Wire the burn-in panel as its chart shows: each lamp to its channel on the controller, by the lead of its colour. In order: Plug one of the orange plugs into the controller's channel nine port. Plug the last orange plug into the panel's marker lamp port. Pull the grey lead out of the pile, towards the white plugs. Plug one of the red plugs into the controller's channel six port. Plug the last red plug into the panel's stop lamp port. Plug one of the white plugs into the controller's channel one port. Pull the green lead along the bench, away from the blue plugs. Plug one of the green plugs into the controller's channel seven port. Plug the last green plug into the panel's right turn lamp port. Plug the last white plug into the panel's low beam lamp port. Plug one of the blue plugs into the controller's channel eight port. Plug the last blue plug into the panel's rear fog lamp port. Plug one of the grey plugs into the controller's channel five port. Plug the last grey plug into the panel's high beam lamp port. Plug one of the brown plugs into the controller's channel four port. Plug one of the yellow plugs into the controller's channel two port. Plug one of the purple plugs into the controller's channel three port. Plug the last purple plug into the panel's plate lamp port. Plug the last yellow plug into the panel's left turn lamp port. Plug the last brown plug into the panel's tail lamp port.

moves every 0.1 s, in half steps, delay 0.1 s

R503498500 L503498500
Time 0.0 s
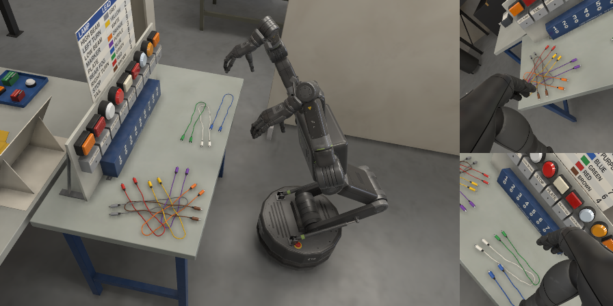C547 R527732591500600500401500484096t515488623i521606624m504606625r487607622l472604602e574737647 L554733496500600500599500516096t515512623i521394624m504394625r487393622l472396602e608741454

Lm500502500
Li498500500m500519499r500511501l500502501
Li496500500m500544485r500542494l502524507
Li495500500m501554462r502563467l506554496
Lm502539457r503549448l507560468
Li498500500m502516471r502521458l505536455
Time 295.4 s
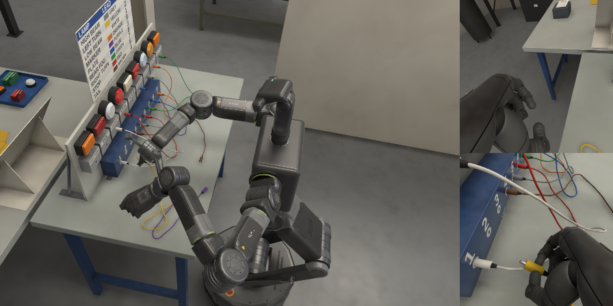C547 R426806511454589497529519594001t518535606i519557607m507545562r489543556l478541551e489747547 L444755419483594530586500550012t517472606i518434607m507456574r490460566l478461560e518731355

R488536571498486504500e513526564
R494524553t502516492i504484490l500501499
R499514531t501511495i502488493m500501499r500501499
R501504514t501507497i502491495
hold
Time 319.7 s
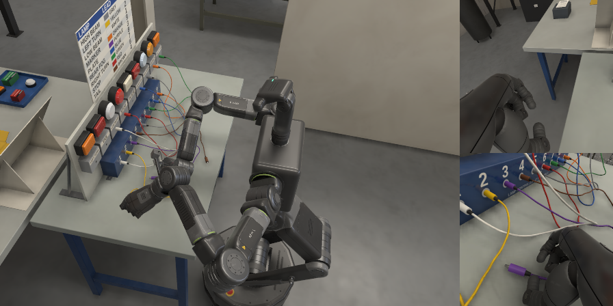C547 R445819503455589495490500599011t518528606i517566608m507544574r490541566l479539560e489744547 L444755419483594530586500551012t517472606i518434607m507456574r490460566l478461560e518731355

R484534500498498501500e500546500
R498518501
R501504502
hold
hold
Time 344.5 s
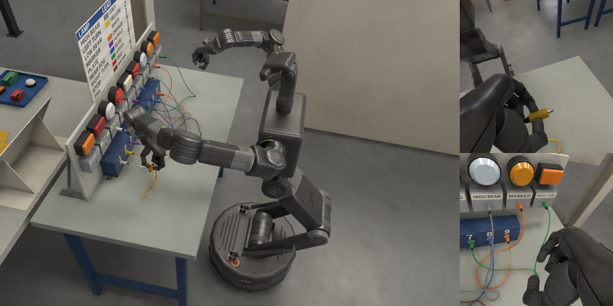C547 R479755625474594477435501576011t518529606i518566607m507544574r490540566l479539560e570733660 L443781480480589458403488521002t518466606i519443608m507455562r490457556l478458551e481721457

L465470495503560503500t501492496m500500501
L465472495503560503500
L462472494503560503500
L459474494503560503500
L458474493503560503500
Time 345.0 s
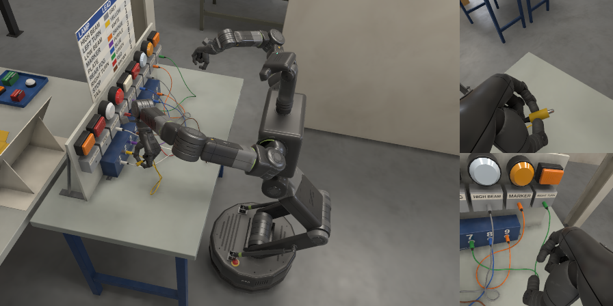C547 R479755624474594477435501576011t518529606i518566607m507544574r490540566l479539560e570733660 L432774480459588476428485567002t518466606i520443608m507455563r490456555l478458551e484715455

L455478492503562503500r500501500
L453482492503560503500e516488469
L450492492504560502500t502490495e512498464
L447500491504560502500t502488493i501511493e509514457
L450516492504560502500t502486492i502513492
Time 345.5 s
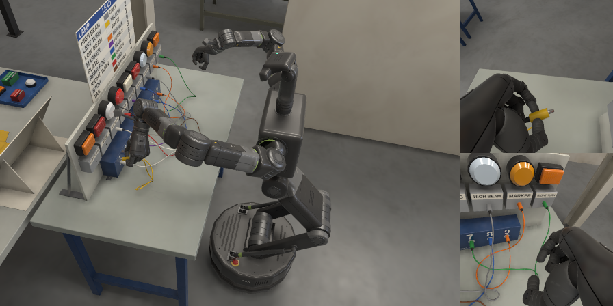C547 R479755624474594477435501576011t518529606i518566607m507544574r490540566l479539560e570733660 L419769480452588503473482594002t518466606i520443608m507455563r490457556l478458551e487713447

L451532490503560500500t502484491i503515491
L461538493503550500500t502483490i504516489
L472540494503528500500t502481489i504518488
L485530497501510502500
Lt502483490i504516489
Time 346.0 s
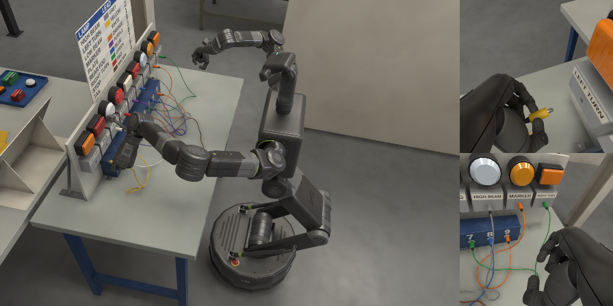C547 R478755624474594477435500576011t518529606i518566607m507544574r490540566l479539560e570733660 L408777479459587525515479597002t519465606i519443607m507455563r490457556l478458551e488719438

L500502500t502487493i503513493m500500499r499499499
Lt501492496i502508496l500499499
hold
hold
Li501509495r500500501l501501501
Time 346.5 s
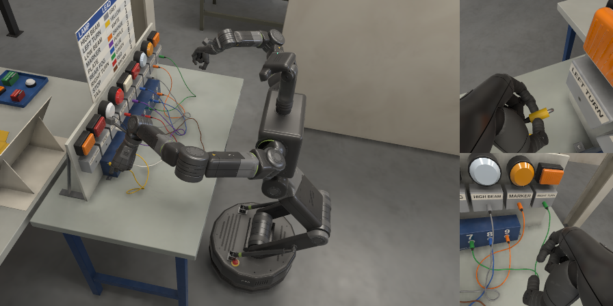C547 R479755624474594477435501576011t518529606i518566607m507544574r490540566l479539560e570733660 L407779479458587526516480597002t519466606i519443608m507455562r490456555l478457550e487721438

hold
L503496497
hold
hold
hold
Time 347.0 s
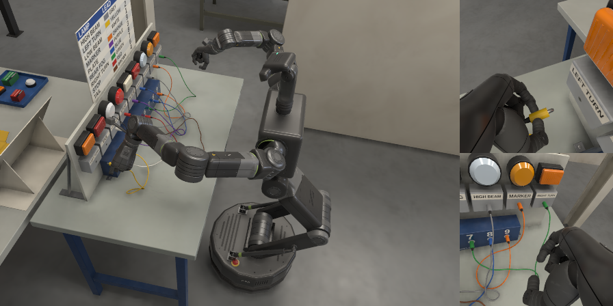C547 R478755624474594477435501576011t518529606i518566607m507544574r490540566l479539560e569733660 L407779479458587525516480597002t519466606i519443608m507455562r490457556l478458551e487721438

L482500499501500494500
L461502503500498490500
L454502506500498490500
L459500507
L471498503500500497500t501491495i502510494m500500501
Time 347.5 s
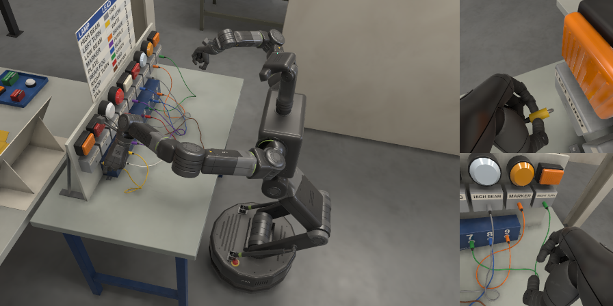C547 R478755624474594477435501576011t518529606i518566607m507544574r490540566l479539560e570733660 L400780480463590525514479597002t519466606i519443608m507455562r490457556l478458551e484722444

L484498500t500492496i501509495
L492496499
L492496499t501492496
L494498499
hold
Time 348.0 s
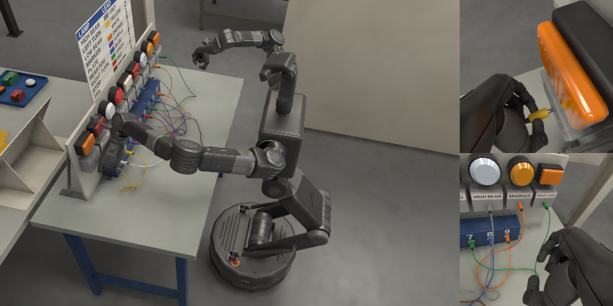C547 R479755624474594477435500576011t518529606i518566607m507544574r490540566l479539560e570733660 L396779481464590525514479597002t518466606i518443608m507455563r490457556l478458551e482724449

Lt501490495i502510494
Lt502487493i503512492
Lt502486492i503514491
L499498498t503480488i504519487
L496496498500498500500t503477486i505521485
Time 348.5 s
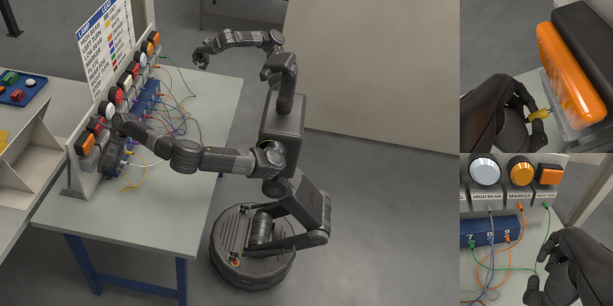C547 R479755624474594477435501576011t518529606i518566607m507544574r490540566l479539560e569733660 L396780481464590525514479597002t518466606i519443607m507455563r490457556l478458551e481724449

L494494499
L490494500500496500500i505521484
L487496500500494500500
L486496501500494500500
L484496503500494500500
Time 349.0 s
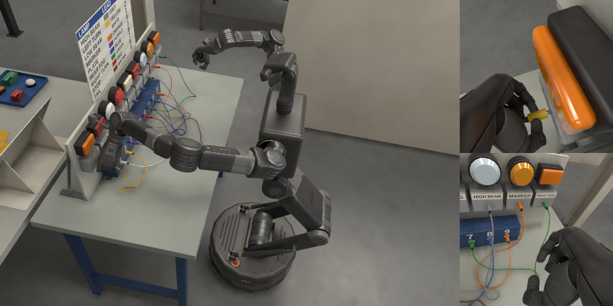C547 R479755624474594477435500576011t518529606i518566607m507544574r490540566l479539560e569733660 L395779481464590524510479597001t516465606i518443608m507455563r490457556l478458551e481725452

L481496502500494500500
hold
L488498502
L490498500
hold
Lt507478485
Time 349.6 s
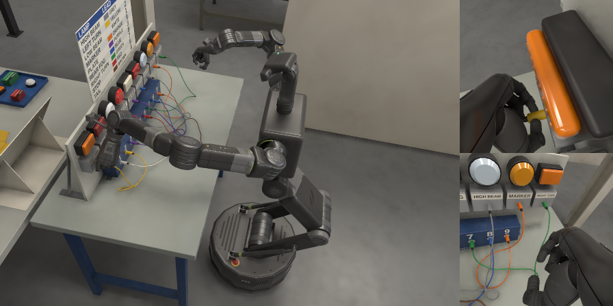C547 R479755624474594477435500576011t518529606i518566607m507544574r490540566l479539560e569733660 L393779481463590522507479598001t515465606i518443608m507455563r490457556l478458551e480726455

L490498500500500500500t506483490i504517489
L493498501t502494497i501507497
L494498499t500501500i500500501
Lt500501500i500499500
L497500500t500502500i500499500
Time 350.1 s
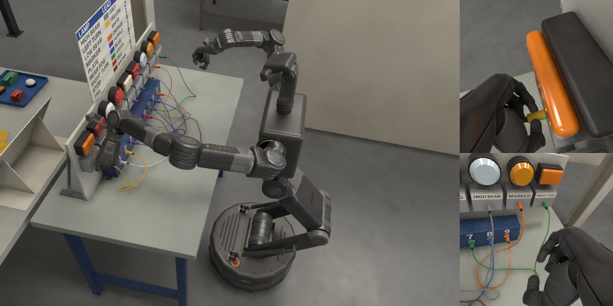C547 R479755624474594477435500576011t518529606i518566607m507544574r490540566l479539560e570733660 L393779481463590522507479598003t515466606i518442608m507455563r490457556l478458551e480726455

Lt500503500i500498499
L506496498t500506500i499494499m500501502r500501501l500501501
L516486497t501506500i499493499m500501505r500500503
L531474493t502503500i499495500m500500506r500501504l501502505
L552470489500498500500i500499500m500500506r500504505l501501504
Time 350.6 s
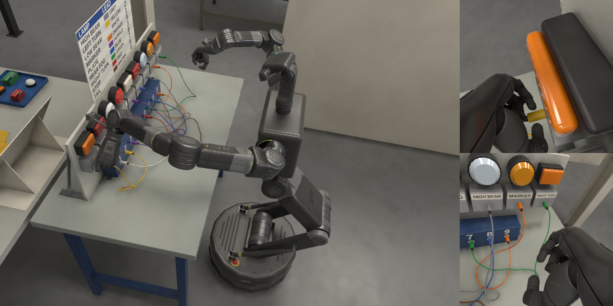C547 R478755625474594477435501576011t518529606i518566607m507544574r490540566l479539560e570733660 L394777482463590522507479598013t515473606i517434607m507456566r490457558l478459552e480725454

L576472486500492500500m500500505r500502506l501502504
L594478483497480500500m499501505l500500504e532462454
L607484486494468499500r500499503e531462465
L613496497493458501500r500500502l500500502
L611506511493454501500
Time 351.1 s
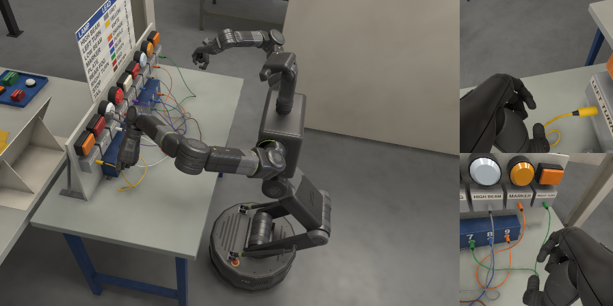C547 R479755624474594477435500576011t518529606i518566607m507544574r490540566l479539560e570733660 L415772478459590513491482598012t517473606i518434607m506456574r490459565l478461559e487716443

L606518530492452499500
L597524548490450498500
L588532562490448498500e478496574
L580536571493448498500e480490593
L574540576493446498500e481498597
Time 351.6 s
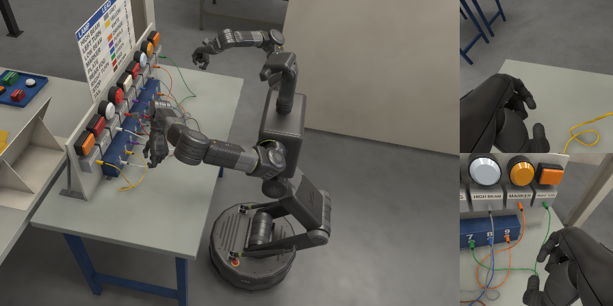C547 R479755624474594477435501576011t518529606i518566607m507544574r490540566l479539560e570733660 L440778487458590489451488586012t517473606i518434607m506457574r490460566l478461559e486713450

L571540579493444498500
L569542580495444497500
L568542581495444497500
L569542580496446495500
L568542579497446497500
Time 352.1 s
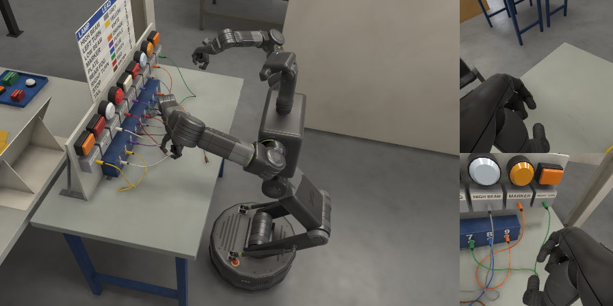C547 R478755624474594477435501576011t518529606i518566607m507544574r490540566l479539560e569733660 L459788507471589465416494554012t517473606i518434607m506457574r490460566l478461559e481718473

L568542579497446497500
L568542579499446496500
L568542579500448497500
L568546579500450497500
L567550577502452496500
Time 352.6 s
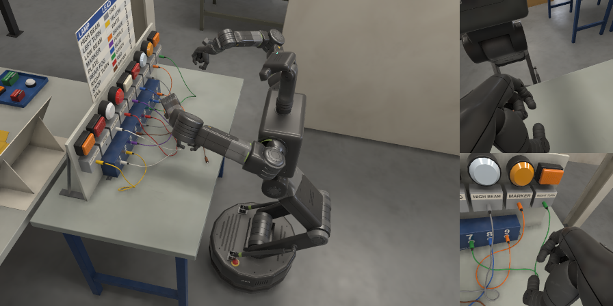C547 R479755624474594477435501576011t518529606i518566607m507544574r490540566l479539560e569733660 L477799526492589454401497511012t517473606i518434607m506457574r490460566l478461559e479728487

L563554572502454496500e494554525
L557556565503458497500e490568513
L549554555503464497500e490576503
L537544540502476499500e493572503
L525532528502488499500e498554504
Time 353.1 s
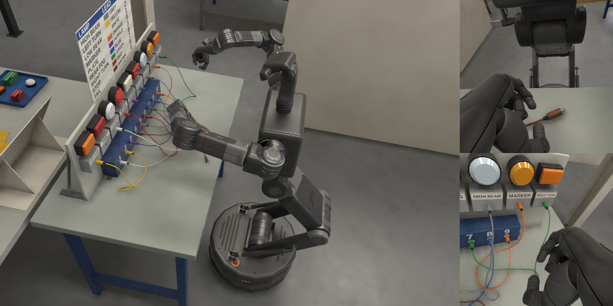C547 R479755624474594477435501576011t518529606i518566607m507544574r490540566l479539560e569733660 L492813543510589455403499476012t517473606i518434607m506457574r490460566l478461559e478742492

L514518514e501530504
hold
hold
hold
hold
L505504481
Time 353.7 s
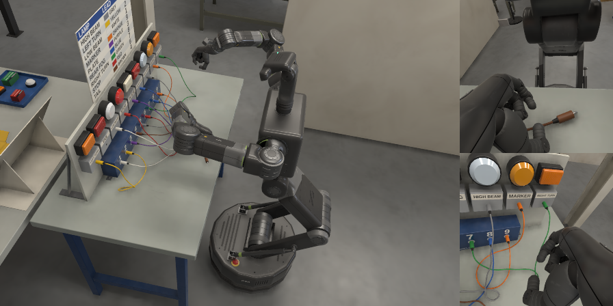C547 R479755624474594477435501576011t518529606i518566607m507544574r490540566l479539560e569733660 L494816546512589456404500473012t517473606i518434607m506457574r490460566l478461559e477749493

L510514461500498500500
L511528447
L513536449503498500500
L510538464
L506532482
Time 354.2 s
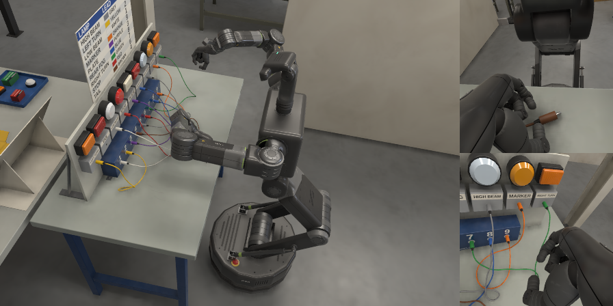C547 R479755624474594477435501576011t518529606i518566607m507544574r490540566l479539560e569733660 L496821537512589456404500472012t517473606i518434607m506457574r490460566l478461559e475751484

L503518495
hold
L502500499500500500500t500499501
hold
hold
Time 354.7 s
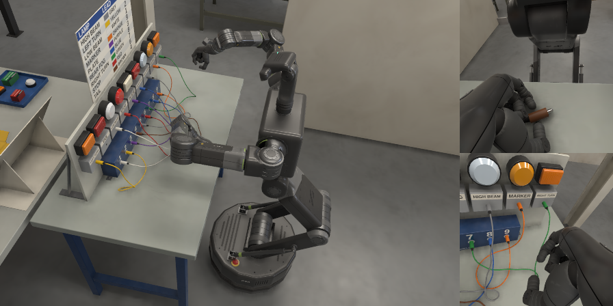C547 R479755625474594477435501576011t518529606i518566607m507544574r490540566l479539560e569733660 L496826535512589457404500472012t517472606i518434607m506457574r490460566l478461559e475753483

hold
Lt500495500i500504500
hold
Li500505500
Li501505500
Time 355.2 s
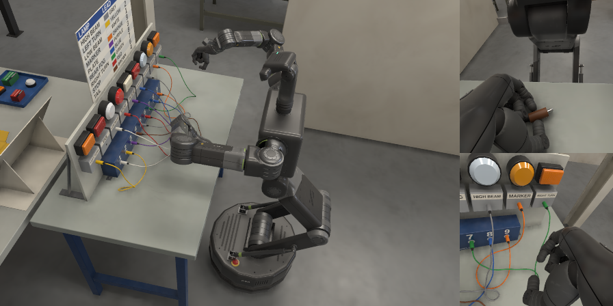C547 R479755624474594477435501576011t518529606i518566607m507544574r490540566l479539560e569733660 L496826535512589457404500472006t518468606i518437607m506457574r490460566l478461559e475753483

hold
Lt500498500i501505500
Lt500499499i500503499
Lt501490495i502511494m500500498r500500498l501499498
Lt502482490i503517489m501500497r500500497
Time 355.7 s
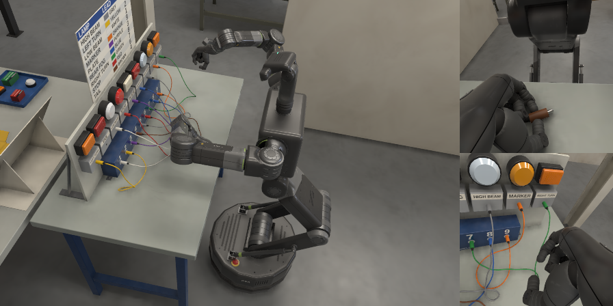C547 R479755624474594477435501576011t518529606i518566607m507544574r490540566l479539560e569733660 L496826535512589457404500472003t518467606i519442608m506457574r490460566l478461559e475753483

Lt501485493i502514492m501500497r500500497l501499497
Lt501489496i501510495m500500497r500500497
Lt500491496i500508496m500500497r500500497l500500498
Lt501489495i501510495m500500497r500500497l500500498
Lt501487493i502512493m500500497r500500497l500500498
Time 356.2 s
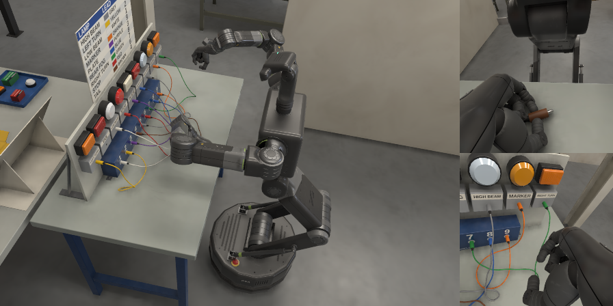C547 R479755624474594477435501576011t518529606i518566607m507544574r490540566l479539560e569733660 L496826535513589457404500472001t518466606i518443607m506456569r490460561l479460555e475753483

Lt502485492i503514492m500500497r500499497l500499498
Lt502483490i500517490m500500497r500499497l500499498
Lt503481489i500518489m500500497l500499498
Lt503480488i504519488m500499498r500499498
Ll500499499
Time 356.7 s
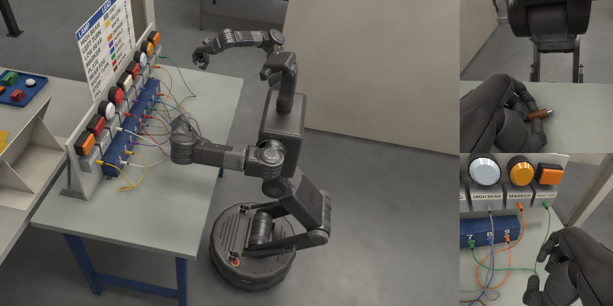C547 R479755624474594477435501576011t518529606i518566607m507544574r490540566l479539560e569733660 L496826535512589457404500472001t517465606i519443607m506456564r490459557l478459552e475753483

L499492496m500499499r500499499
L497482490
L491462482500506500500t503482490i503516490r499499499
L487442474500512503500t502487493i502512493m500499499l500500499
L484422467498526504500t502491495i502509495r500499499
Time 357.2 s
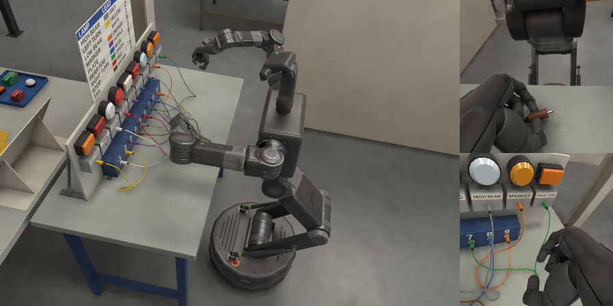C547 R478755624474594477435501576011t518529606i518566607m507544574r490540566l479539560e569733660 L495821533511589456403500475001t517465606i519443608m506455563r490457556l478458551e475751481

L479410461498538507500t502490495
L470406460499548508500t502488493i501511493
L462408459499554508500t502485492i500513492m500501500
L450414460499556508500t503483491i500515491r500500501l501500501
L439420462500558510500t504481489i498516490e515438496
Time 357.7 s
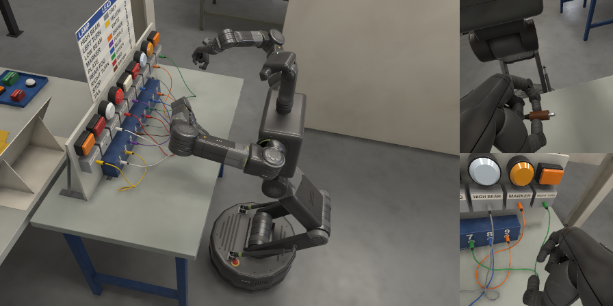C547 R479755624474594477435501576011t518529606i518566607m507544574r490540566l479539560e569733660 L486798523488589457401493512001t516465606i523444607m506455562r490457555l478458550e476735479

L430430467502560509500t505480488i501518488m500500501e521428504
L425440470502560509500t505480487e527422504
L419448473503560510500e523438497
L414452476505558509500e525442490
L413458475506558508500e522452482
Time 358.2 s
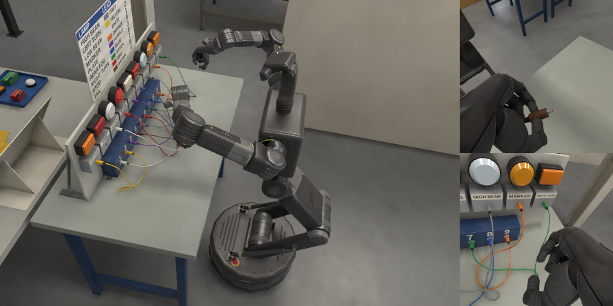C547 R479755625474594477435501576011t518529606i518566607m507544574r490540566l479539560e569733660 L466783517462588473421485560001t518465606i519443608m506455563r490457556l478458551e481718477

L412458476506560508500e517462471
L412458476508560507500e508484455
L408456474509560505500e503496443
L405460474509558505500
L401464472509558505500
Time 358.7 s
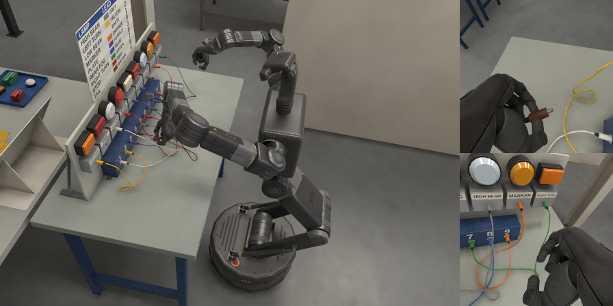C547 R479755624474594477435501576011t518529606i518566607m507544574r490540566l479539560e569733660 L442772513451587502462477590001t518465606i519443608m506455563r490457556l478458551e484711468

L399482470509558505500
L398500466510556502500
L410524464508548501500
L427542466508542501500
L450548473507528502500
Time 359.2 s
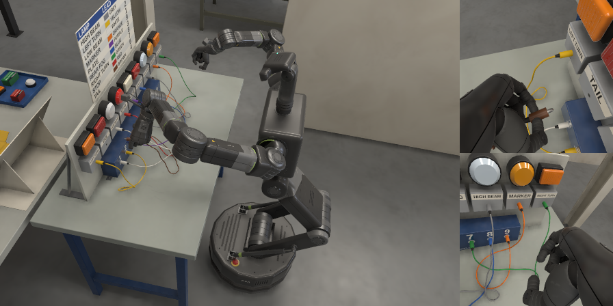C547 R478755624474594477435501576011t518529606i518566607m507544574r490540566l479539560e570733660 L418772506458585530507469595001t518465606i519443608m506455563r490457556l478458551e484715454

L468540479504514502500
L484524490
L496510495t502483490i504516489m500500499
Lt501487493i502513492r499499499l500500499
Lt501491496i502509495
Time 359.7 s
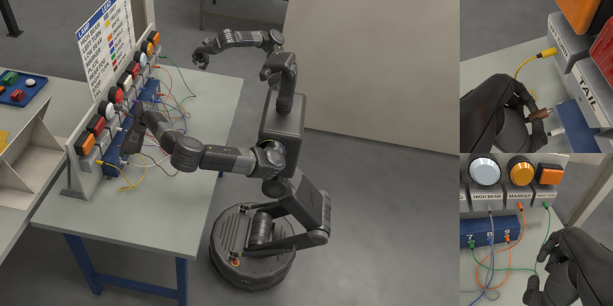C547 R479755624474594477435501576011t518529606i518566607m507544574r490540566l479539560e570733660 L412779504461585536516467593001t518465606i519443608m506455562r490457556l478458551e483721449

Lr500500499
hold
hold
hold
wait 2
L480498501498496494500
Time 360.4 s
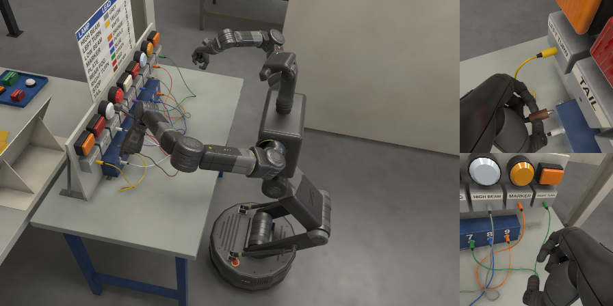C547 R478755624474594477435501576011t518529606i518566607m507544574r490540566l479539560e570733660 L412779504461584536516467593002t517466606i519443608m506455562r490457555l478458550e483721449

L458498503498492488500
L451500506498492488500
L458500505498496494500t502488494i502511494m500500501r500500501l500500501
L473500504t502486492i502513492
L484496500t502487493i500512493
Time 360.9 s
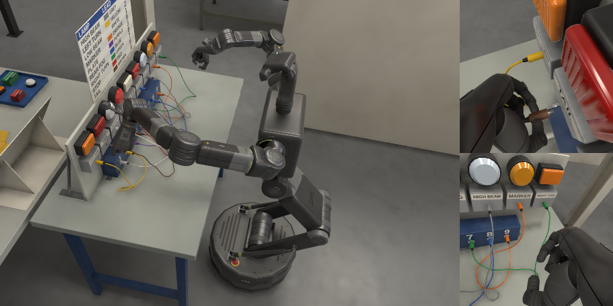C547 R478755625474594477435501576011t518529606i518566607m507544574r490540566l479539560e570733660 L403779505465588533509468594002t517466606i521443608m506455562r490457555l478458550e479724459

L490496498t502490495i498509495r500500499
L492498499
L494498499
Lt502489494i501510494l501500500
Lt503487493i503512493
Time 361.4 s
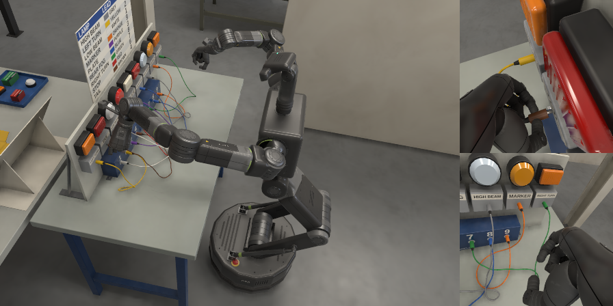C547 R479755624474594477435500576011t518529606i518566607m507544574r490540566l479539560e570733660 L400779505465588533509468594002t517466606i518443608m506455563r490457555l478458551e478726462

Lt503485492i503513492
Lt503483490i503515490
Lt503481489i504517489
L497498497t504477485i505521484
L495496497t504476485
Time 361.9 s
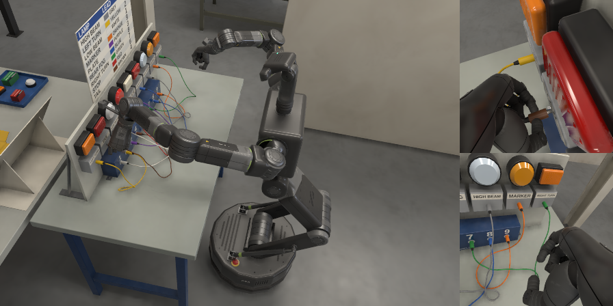C547 R479755624474594477435501576011t518529606i518566607m507544574r490540566l479539560e570733660 L400779505465588533510468594001t517465606i519443608m506455563r490457555l478458551e478726462

L493494498t504475484i505522483
L490494498502496499500
L486496498
L484496500500494500500
L483498501500494500500
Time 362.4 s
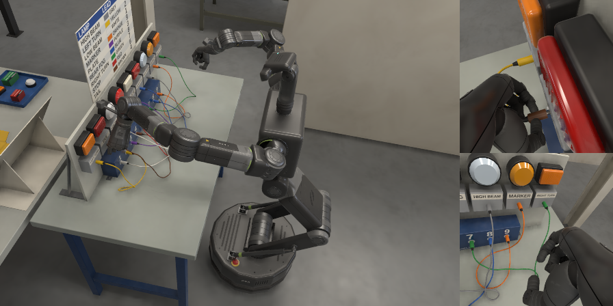C547 R479755624474594477435500576011t518529606i518566607m507544574r490540566l479539560e570733660 L399779505465588533508468594001t515465606i519443608m506455563r490457555l478458551e478726464

L483498501499494498500
L484498503
L490498500
L489498499501500502500
hold
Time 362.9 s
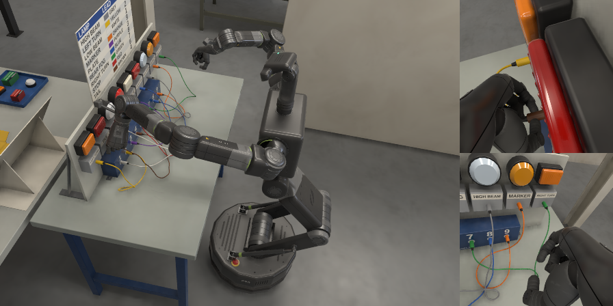C547 R479755624474594477435500576011t518529606i518566607m507544574r490540566l479539560e570733660 L397779506465589531504469595001t514464606i519443608m506455563r490457555l478458551e478728468

hold
L492498499t506481489i504518488
L494498499t502493497i501507497
L496498498t500501500i500500501
Li500499500
Lt500502500i500499500
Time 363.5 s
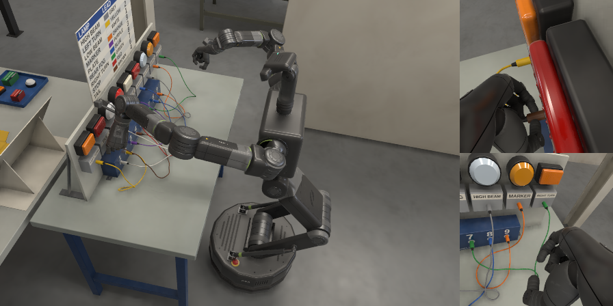C547 R479755624474594477435500576011t518529606i518566607m507544574r490540566l479539560e570733660 L397778506464588531504468595003t514466606i518441609m506455563r490457555l478458551e478727468

L503496497t500503500i500498499
L517484496t501506501i500494499m500501502r500501501l500501501
L535472492t502506500i499493499m500501505r500503503
L563468486t503503500m500502507r500501505l501502505
L587472481501502502500i499499500m500501507r500501504l501501503e528454426
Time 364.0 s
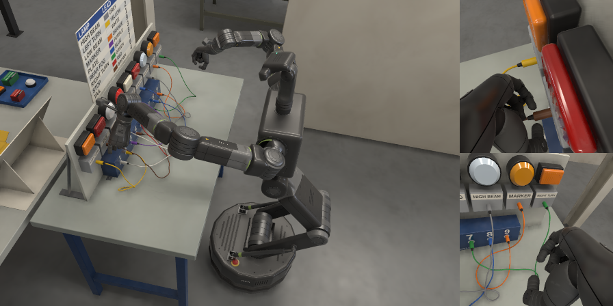C547 R478755625474594477435501576011t518529606i518566607m507544574r490540566l479539560e570733660 L401775505464588531504468595012t515472606i518434608m506456567r490459557l478459552e478725465

L605478480501506504500m500500506r500501507l501501506
L613486478501506504500i500501500r500501505
L616492479502508506500t501500500r500500504l500501504
L616494479501508507500
L610496481501508507500
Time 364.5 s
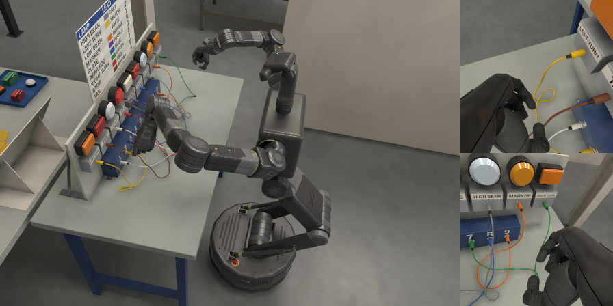C547 R479755624474594477435501576011t518529606i518566607m507544574r490540566l479539560e570733660 L428771500461586534511468594012t517472606i517434608m506457574r490460565l479461559e487715444

L603498481501506504500
L581498486501504502500e527490463
L558500489500504500500e520490477
L529500495500502500500
L510500497
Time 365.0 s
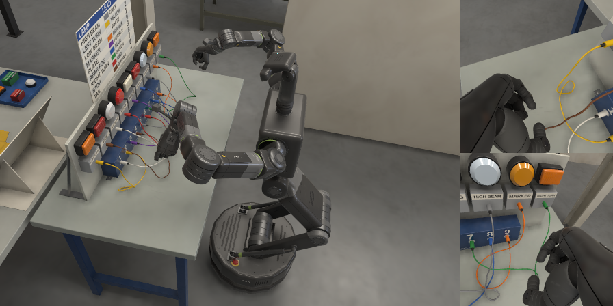C547 R479755624474594477435500576011t518529606i518566607m507544574r490540566l479539560e570733660 L449771497459584536516468593012t517472606i517434608m506457574r490460566l479461560e495713431

hold
hold
hold
hold
hold
